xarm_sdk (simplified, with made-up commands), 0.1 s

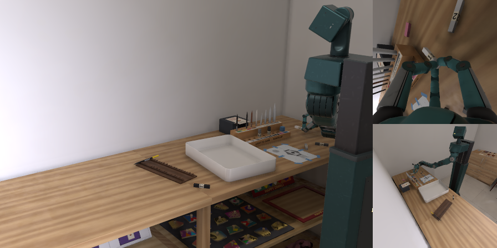R 573 -448 56, 69 10 -72, -71 -10 -69, 3, tips 0 -3 146, 12 7 152, -11 6 152. Base. Camera -958 1201 747, 82 -49 -30, -51 -86 0
arm.set_servo_cartesian([573.1, -448.4, 55.9, -136.0, 0.3, -82.1])
arm.set_gripper_position(17)
arm.move_thumb(0.0, -2.7, 146.3)
arm.move_index(12.0, 6.9, 151.5)
arm.move_middle(-11.0, 6.4, 151.7)
base.move(0.0, 0.0, 0.0)

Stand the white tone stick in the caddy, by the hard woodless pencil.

arm.set_servo_cartesian([573.5, -447.6, 77.8, -136.0, 0.3, -82.1])
arm.set_gripper_position(0)
arm.move_thumb(0.0, -1.5, 145.2)
arm.move_index(-8.0, -3.1, 139.5)
arm.move_middle(9.0, -3.6, 139.7)
